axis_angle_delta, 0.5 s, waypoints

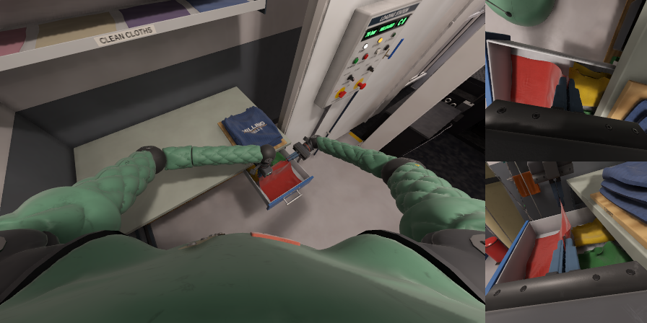R 675 -293 808, -49 85 -21, 87 50 0, 2. L 559 -103 818, -4 8 -100, 85 52 0, 2. Base. Head 0 58. Camera 134 -5 1664, 52 0 -85, 0 -100 0

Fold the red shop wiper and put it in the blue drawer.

right position: 0.1 0.0 0.3; gripper: 0.3
left position: 0.4 0.2 0.1; gripper: 0.3
base: 0.0 0.0 0.0
head: -0.1 -0.1
